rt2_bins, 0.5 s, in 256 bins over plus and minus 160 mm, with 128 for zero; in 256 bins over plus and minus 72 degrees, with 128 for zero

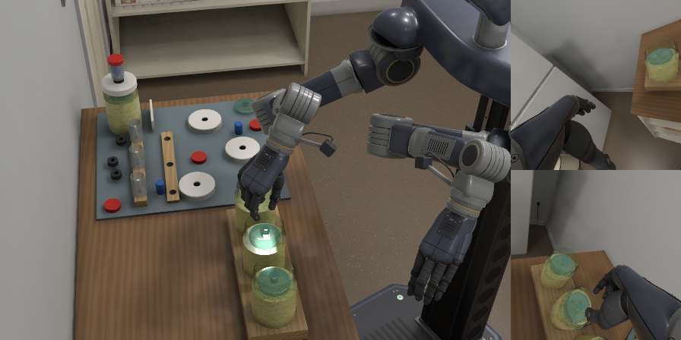R 519 -77 1070, 0 0 -100, 98 22 0, 16, tips 15 25 125, 15 69 125, 6 44 74, -10 40 66, -21 39 60. L 355 238 1083, 0 0 -100, -94 -34 0, 96, tips 15 12 123, 21 -106 124, 4 -106 125, -13 -107 122, -28 -104 102. Base. Camera 1108 816 2158, -40 -62 -67, -84 54 0

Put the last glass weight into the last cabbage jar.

0 128 128 140 128 128 128 213 128 128 128 128 128 128 128 128 128 128 128 128 128 128 128 128 128 128 128 128 128 0 128 128 128 128 128 128 128 128 128 128 128 128 128 128 128 128 128 128
